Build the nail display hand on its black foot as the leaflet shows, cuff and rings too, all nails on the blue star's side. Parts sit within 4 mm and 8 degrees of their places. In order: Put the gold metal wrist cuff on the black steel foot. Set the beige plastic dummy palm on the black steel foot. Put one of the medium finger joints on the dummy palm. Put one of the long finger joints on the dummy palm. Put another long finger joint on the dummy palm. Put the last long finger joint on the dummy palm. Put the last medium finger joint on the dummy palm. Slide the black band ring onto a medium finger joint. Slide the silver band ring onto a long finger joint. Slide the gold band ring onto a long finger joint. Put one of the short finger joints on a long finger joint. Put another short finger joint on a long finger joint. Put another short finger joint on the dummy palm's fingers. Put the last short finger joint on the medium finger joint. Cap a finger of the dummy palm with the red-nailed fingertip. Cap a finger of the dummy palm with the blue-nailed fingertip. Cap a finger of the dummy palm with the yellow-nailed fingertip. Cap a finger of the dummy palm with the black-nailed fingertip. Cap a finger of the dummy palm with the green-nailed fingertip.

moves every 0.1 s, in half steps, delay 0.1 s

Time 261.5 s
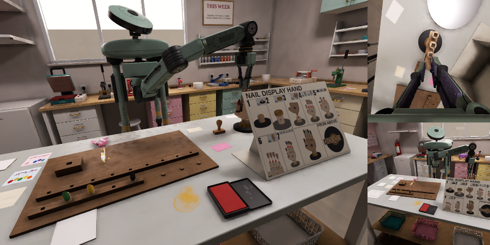C519 R573530473500600500568500426015e490497451

R500502500500500500515
hold
hold
hold
hold
hold
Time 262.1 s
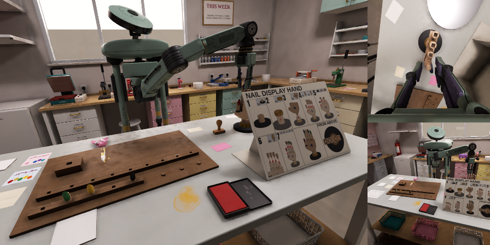C519 R573531473500600500568500426030e490497451

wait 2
R500490500
R500480500
R500466500
R498456499
R487454488
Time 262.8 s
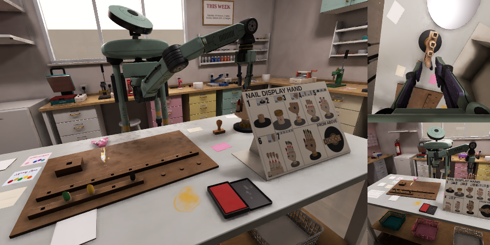C519 R573526473500600500568500426030e490495453

R470462476
R447482457
R427502440
R418516432
R417522431502502501500
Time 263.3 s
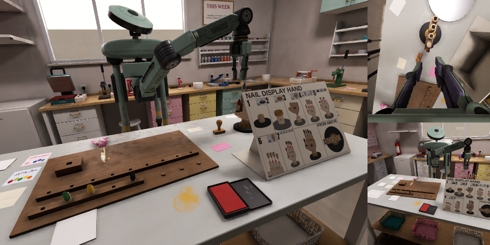C519 R562519464501600500568499426030e480492448

R416524432
R416526432
R415526430
R417524431500502503500
R415524430
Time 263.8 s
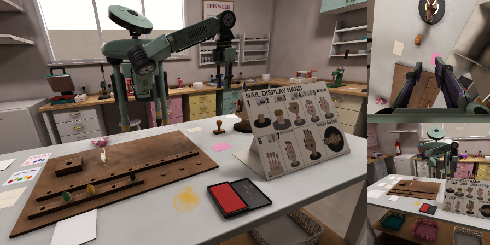C519 R540526446501600500567500426030e455496434

R414526431502502501500
R416524432
R416524432500502503500
R416524432
R415526430
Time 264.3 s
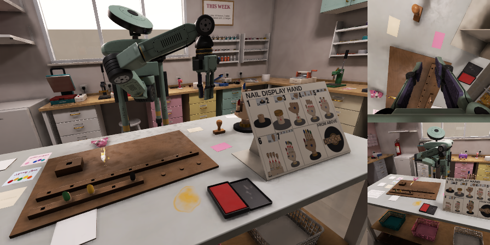C519 R517532427500600501566501425030e432503429

R417524431502500501500
R417524431502502501500e427508512
R416524432e428494522
R416524432e437502519
R416526432
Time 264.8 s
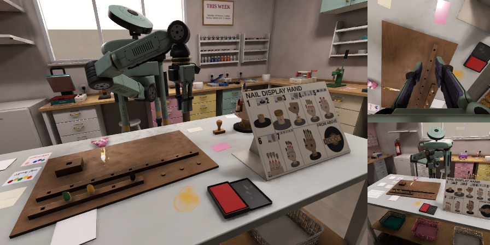C519 R494539409500600502565502424030e412507431

R417526431502502501500e448508517
R414524431e454494523
R414522431499502502500e459500520
R414524431
R417524431
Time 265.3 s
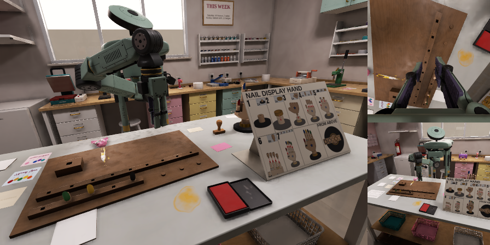C519 R471545390499600503564503423030e399509436

R415526430500502500500
R416526432
R416526432499502502500
R417524431
R415526430
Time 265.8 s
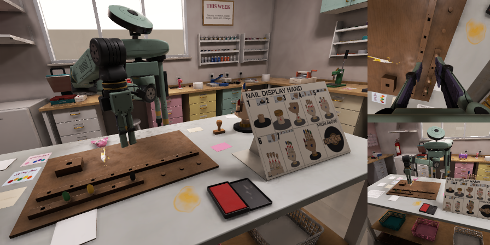C519 R449552372500600503563503422030e393515437

R418528432499502502500
R429536442
R443544452499500502500
R468542470
R488534486
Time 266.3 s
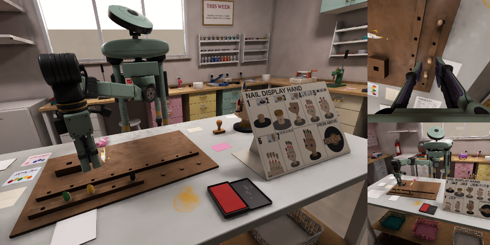C519 R428561356499600504562503422030e394520435

R500522497
R501514498
R503508500
R502504501
hold
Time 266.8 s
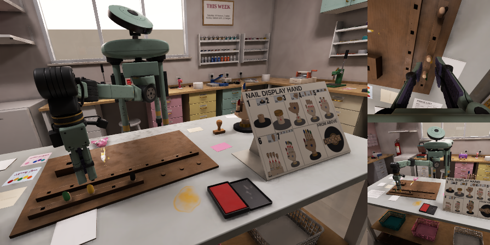C519 R427567354499600503562503422030e394523434

hold
hold
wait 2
R501514498
R501530498
R500544500
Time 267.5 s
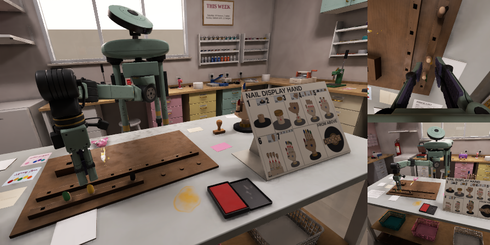C519 R427569354499600503562503422030e394523434

R500548500
R500540500
R500526500
R500510500
hold
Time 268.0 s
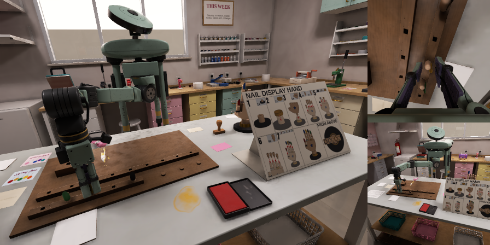C519 R427579354499600503562503422030e392528434

R500500500
hold
R500500500500500500470
hold
hold
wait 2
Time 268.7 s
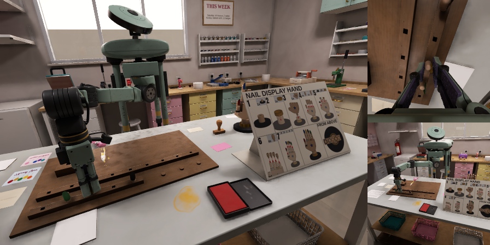C519 R427579354499600503562503422016e392528434

hold
hold
hold
hold
hold
R500484500
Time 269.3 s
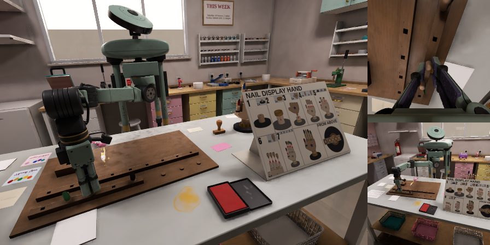C519 R427579354499600503562503422015e392528434

R503466500
R517446510
R535434523
R558438539
R577448550
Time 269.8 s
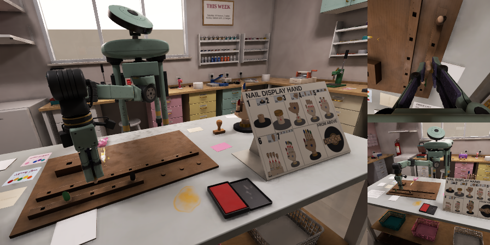C519 R432567357498600503562503422015e393523435

R586462559501498498500
R589468561501498498500
R591472562
R592472561
R591472562501498498500
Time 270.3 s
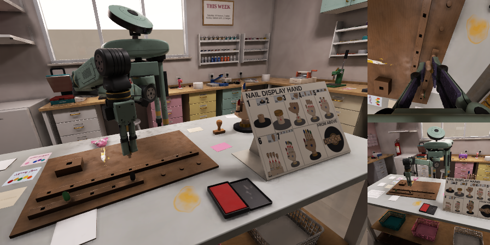C519 R455557373498600502563503422015e395517435

R589474561
R589472561
R587472560
R591472562500498500500
R593470562
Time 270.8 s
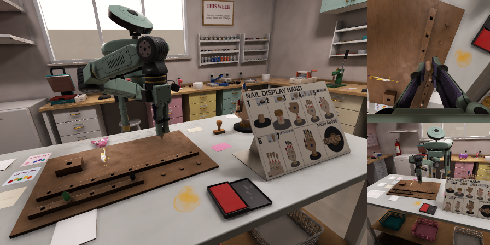C519 R479549389499600502564503423015e403512433

R590472560
R589472558500498497500
R589472558
R590470560
R590470560
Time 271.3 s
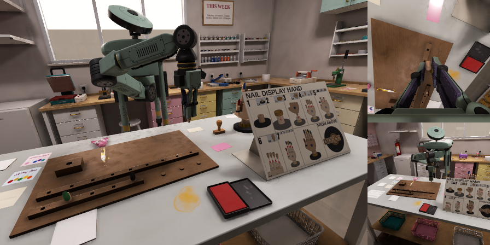C519 R504542405499600501565502424015e419505430

R592470561
R590470560498498499500
R590470560
R591470558
R593468556
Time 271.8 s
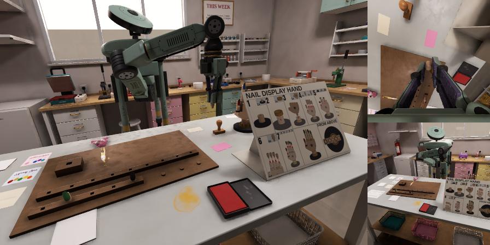C519 R528533422499600501565501424015e440499431

R590468557500498497500
R590470557
R591468558
R591468558498498499500
R592468561
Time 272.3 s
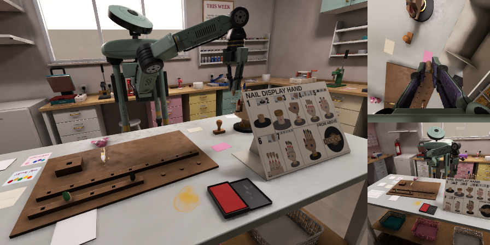C519 R553525437500600501566501425015e465494438

R586470562
R583472566
R577474575498498499500
R558480583
R541484593
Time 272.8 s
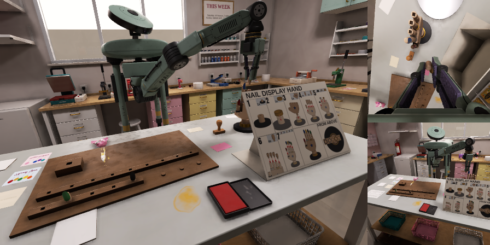C519 R575517455499600501567501426015e490493455

R519492590
R505498580
R498506555
R497514528
R500516510
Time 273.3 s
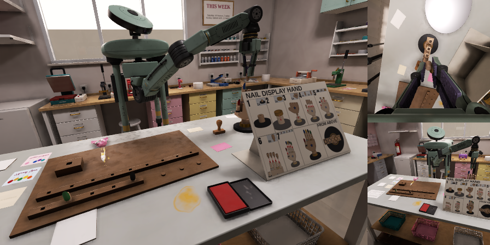C519 R578517475500600499567499426015e496491463

R500512503
R500506500
R500504500
hold
hold
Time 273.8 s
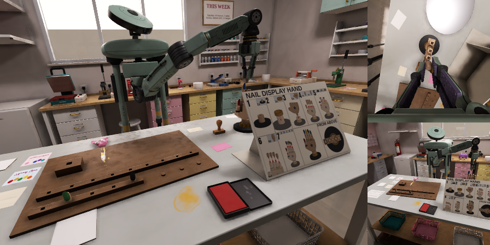C519 R578519476500600500567500426015e496492461

hold
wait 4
R500516500
R498532499
R500540497
R500536500
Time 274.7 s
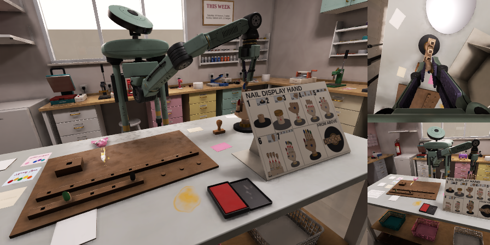C519 R578523475500600500567500426015e495493460

R500528500
R500518500
R500508500
hold
hold
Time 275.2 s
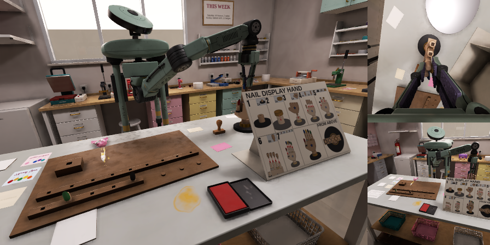C519 R578529475500600500567500426015e494496457

R500508500
R500514500
R500510500
hold
hold
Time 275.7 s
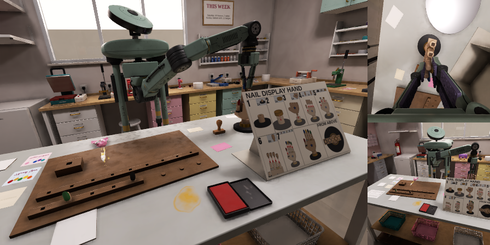C519 R578530476500600500567500426015e494496456

R500504500500500500515
hold
hold
hold
hold
hold
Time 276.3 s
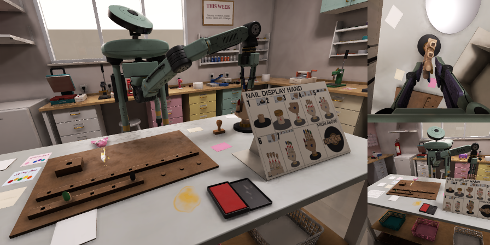C519 R578531476500600500567500426030e494496456

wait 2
R500490500
R500480500
R500466500
R498456499
R488452489
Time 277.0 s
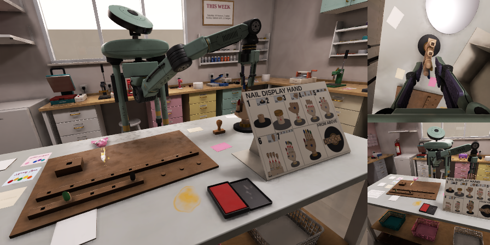C519 R578527475500600500567500426030e494495457

R471460475
R449482454
R431504438
R421520429
R419526427502502501500e418524429
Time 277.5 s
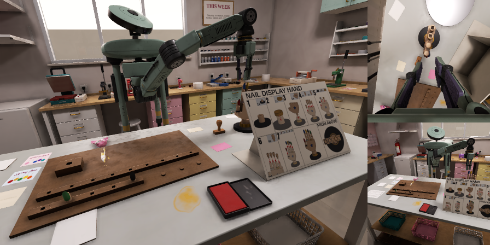C519 R568520467500600500567499426030e485491452

R416528428e419530435
R418528429
R419528427
R417528426502502501500
R417530426
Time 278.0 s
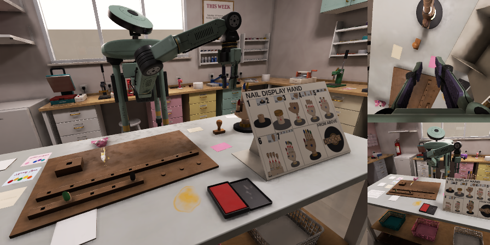C519 R546527447501600500567500426030e462497436

R416530425500502503500
R418528429500502503500e417512485
R420526430502502501500e417512490
R420526430502502501500
R417528426
